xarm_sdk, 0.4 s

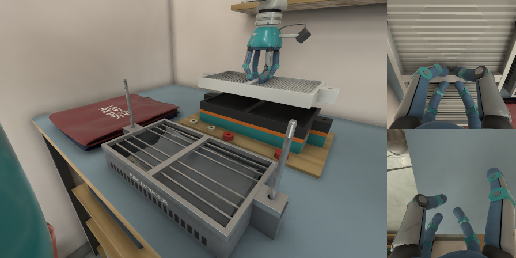R 398 -115 229, 0 0 -100, 80 -61 0, 20, tips 0 -20 123, 75 0 122, 0 14 124, -32 0 123. L 625 317 149, -1 0 -100, -63 -78 1, 17, tips 0 16 122, 16 0 122, 0 -15 122, -15 0 122. Base. Head 47 27. Camera 140 67 250, 61 65 -45, 73 -68 0
right.set_servo_cartesian([397.9, -115.1, 228.6, 179.9, -0.2, 52.7])
right.set_gripper_position(135)
right.move_thumb(0.0, -19.6, 123.2)
right.move_index(75.4, 0.0, 122.0)
right.move_middle(0.0, 13.9, 123.6)
right.move_ring(-31.7, 0.0, 123.1)
left.set_servo_cartesian([624.7, 316.9, 148.7, 179.4, 0.3, -38.8])
left.set_gripper_position(116)
left.move_thumb(0.0, 15.7, 121.6)
left.move_index(15.8, 0.0, 122.4)
left.move_middle(0.0, -14.9, 122.2)
left.move_ring(-14.9, 0.0, 122.4)
base.move(0.0, 0.0, 0.0)
head.move(47.0, 26.9)

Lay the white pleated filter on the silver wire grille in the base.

right.set_servo_cartesian([397.7, -115.1, 228.7, 179.9, -0.2, 52.7])
right.set_gripper_position(139)
right.move_thumb(0.0, -19.7, 123.1)
right.move_index(75.0, 0.0, 122.2)
right.move_middle(0.0, 14.0, 123.3)
right.move_ring(-31.6, 0.0, 123.1)
left.set_servo_cartesian([615.0, 315.6, 161.5, 180.0, 0.3, -38.9])
left.set_gripper_position(15)
left.move_thumb(0.0, 1.2, 113.0)
left.move_index(-8.1, 0.0, 108.3)
left.move_middle(0.0, 8.0, 108.2)
left.move_ring(8.8, 0.0, 107.6)
base.move(0.1, 0.0, 0.0)
head.move(46.8, 27.0)
